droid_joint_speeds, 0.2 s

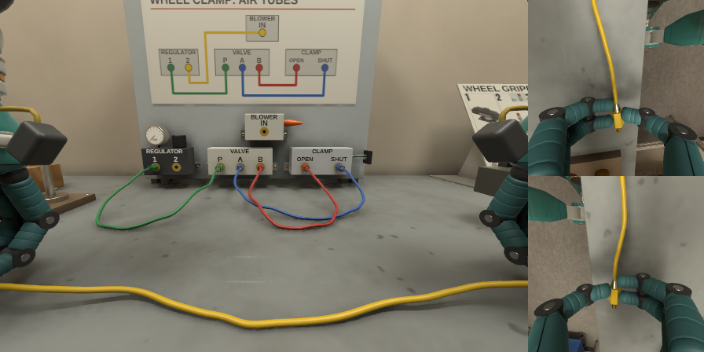R joints 96 85 -71 139 97 -87 73, 325 -244 21, -11 -8 -99, 99 6 -12, 7, tips 0 -15 129, 12 9 130, -12 10 130. L joints 90 82 -63 140 96 -92 75, 322 234 20, -11 9 -99, -99 8 12, 8, tips 0 14 130, 12 -10 131, -12 -10 131. Torso joints 405. Base. Head 0 12. Camera 192 0 136, 98 0 -21, 0 -100 0

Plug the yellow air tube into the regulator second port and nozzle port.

[0.40, -0.14, 0.33, -0.18, 0.43, -0.28, -0.49, 1.00, 0.000, 0.007, 0.000, 0.000, -0.008, 0.001, 0.000, 0.000, 0.000, 0.36, -0.09, 0.20, -0.27, 0.37, -0.38, -0.60, 1.00, 0.000, -0.008, -0.007, 0.000, 0.010, -0.005, 0.000, 0.009, -0.003, 0.000, 0.000, 0.000, 0.00, 0.00, 0.00]
